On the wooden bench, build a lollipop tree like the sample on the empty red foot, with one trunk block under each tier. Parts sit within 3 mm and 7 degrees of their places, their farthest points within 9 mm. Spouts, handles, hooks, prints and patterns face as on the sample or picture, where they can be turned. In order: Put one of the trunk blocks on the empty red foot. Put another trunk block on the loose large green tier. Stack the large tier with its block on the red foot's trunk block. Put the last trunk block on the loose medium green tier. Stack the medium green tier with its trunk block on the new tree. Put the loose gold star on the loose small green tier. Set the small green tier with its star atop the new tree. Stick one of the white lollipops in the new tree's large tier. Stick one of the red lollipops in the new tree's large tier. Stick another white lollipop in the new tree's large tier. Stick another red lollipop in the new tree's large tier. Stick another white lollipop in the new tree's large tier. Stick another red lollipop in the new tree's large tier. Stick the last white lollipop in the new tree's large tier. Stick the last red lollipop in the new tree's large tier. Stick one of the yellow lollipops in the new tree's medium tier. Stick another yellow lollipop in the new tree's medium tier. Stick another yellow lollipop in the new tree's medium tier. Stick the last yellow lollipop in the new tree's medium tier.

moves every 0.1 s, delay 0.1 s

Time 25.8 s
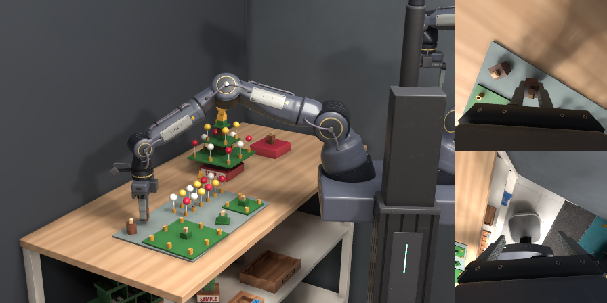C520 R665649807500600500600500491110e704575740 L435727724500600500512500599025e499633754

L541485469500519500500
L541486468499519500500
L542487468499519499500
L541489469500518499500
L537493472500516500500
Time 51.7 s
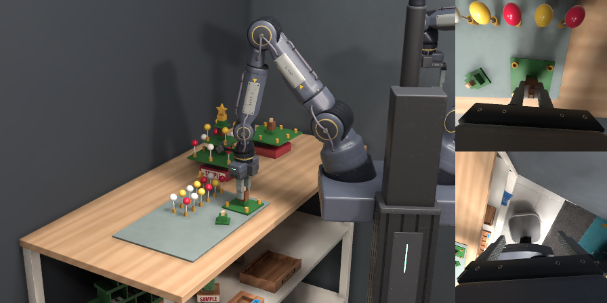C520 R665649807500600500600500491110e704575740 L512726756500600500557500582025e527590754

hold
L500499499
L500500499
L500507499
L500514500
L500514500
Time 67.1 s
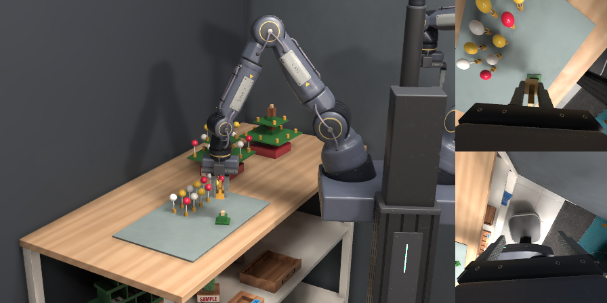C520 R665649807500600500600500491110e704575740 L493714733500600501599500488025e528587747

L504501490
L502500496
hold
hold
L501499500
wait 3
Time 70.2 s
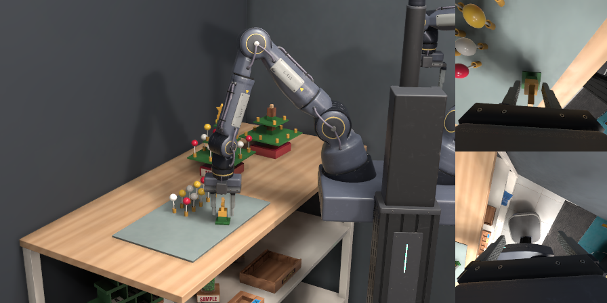C520 R665649807500600500600500491110e704575740 L495728727500600501599500489045e518597744

L501508500
L500504499
hold
hold
L501499500500500500460
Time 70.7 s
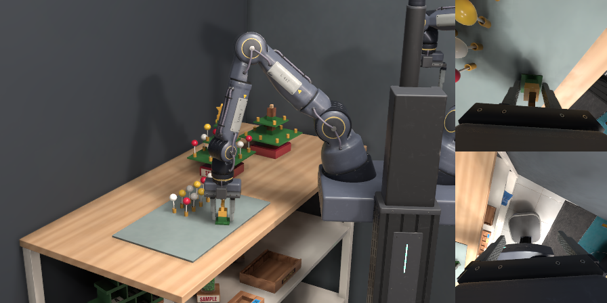C520 R665649807500600500600500491110e704575740 L495732728500600500599500489045e515599744

L501499500500500500460
L501499500500500500460
hold
L501499499500500500460
L501500499500500500472
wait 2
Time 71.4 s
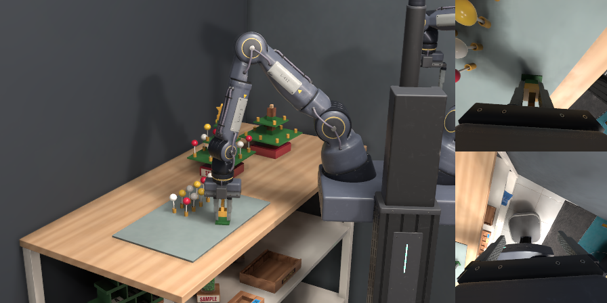C520 R665649807500600500600500491110e704575740 L495732728500600500599500489025e515599744

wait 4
L501491500
L501481501
L502467506500502500500
L503458514500503500500
L505457527500504500500
L507463537500505500500
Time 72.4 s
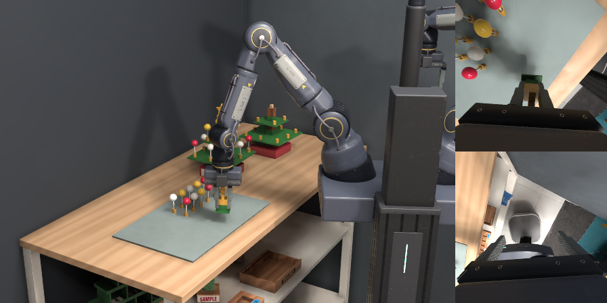C520 R665649806500600500600500491110e704575740 L495722729500600500599500488025e525591748

L509471546500506500500
L509477549500507500500
L509479552501507500500
L510480552501507500500
L510480552501506500500
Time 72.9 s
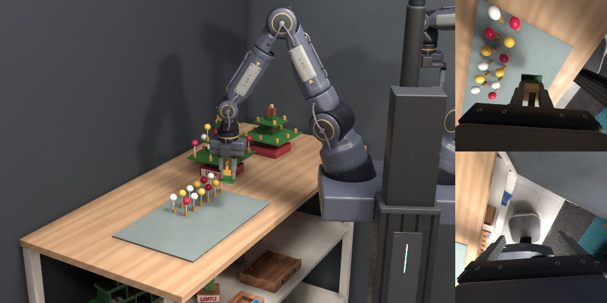C520 R665649807500600500600500491110e704575740 L500705753500600499597500477025e541580749

L509481552500506500500
L509481552500506500500
L510481552500507499500
L510480551501507499500
L509480553501507500500
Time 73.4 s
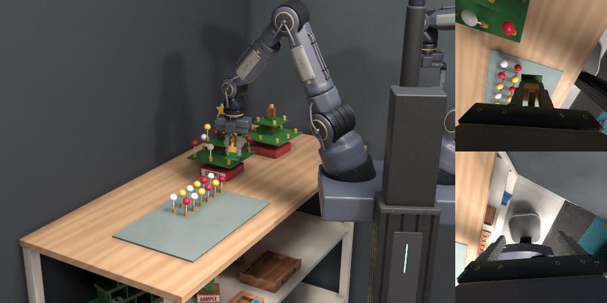C520 R665649807500600500600500491110e704575740 L504696780500600499594500466025e545578749

L509481552500506500500
L509481551500506500500
L510480551501507500500
L510481550501507500500
L509481550500507500500
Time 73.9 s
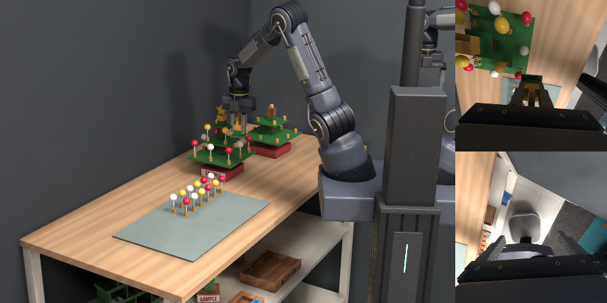C520 R665649807500600500600500491110e704575740 L509686807500600500589500454025e544580756

L509481551500507500500
L510481552500506500500
L510482550501506500500
L509487549501505500500
L507494542
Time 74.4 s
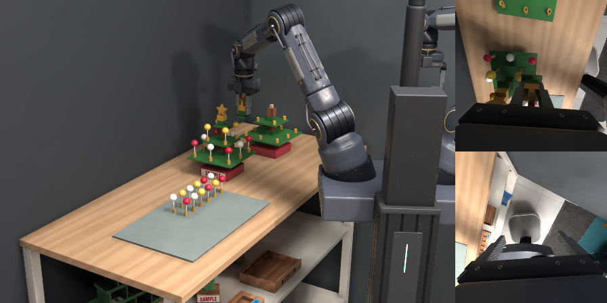C520 R665649807500600500600500491110e704575740 L514676834500600499583500444025e543584769

L506503529500501500500
L503508513
L501506504
hold
hold
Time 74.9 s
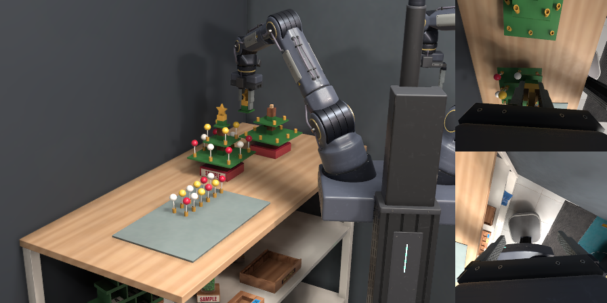C520 R665649807500600500600500491110e704575740 L516677847500600499582499442025e543590779

hold
B503498500
B512494500
B525487500
B538481500
B547476500
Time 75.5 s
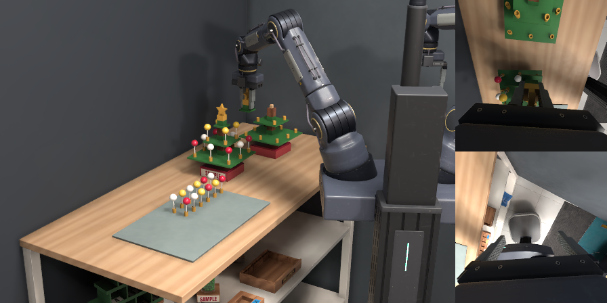C520 R667648810500600500600500491110e706575745 L519677850500600500582500442025e546590784

B553473500
B556471501
B555471501
B551473500
B544477500
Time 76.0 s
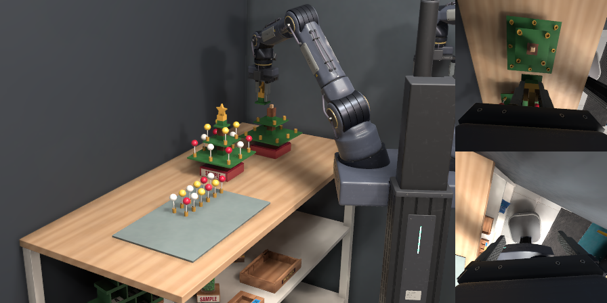C520 R683649837500600500600500492110e722575770 L535678876500600499582500443025e562590809

L501499498 B532484500
B520490500
hold
hold
hold
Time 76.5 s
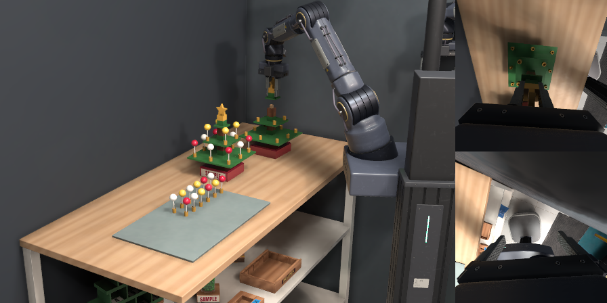C520 R692649851500600500600500491110e731575783 L544677890500600499582500442025e570589822

hold
hold
hold
hold
hold
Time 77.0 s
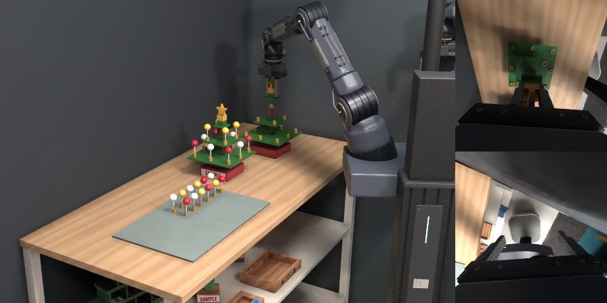C520 R692649850500600500600500491110e731575784 L544678890500600499582500442025e570590823

L500502498
L500505497
L500507497500501500500
L500505497
L500503498
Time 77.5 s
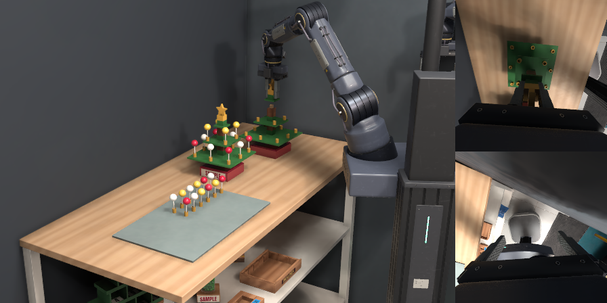C520 R692649850500600500600500492110e731575784 L543679889500600499582499442025e570590823

hold
hold
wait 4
L500503498501500501500
L500508498
L500512498
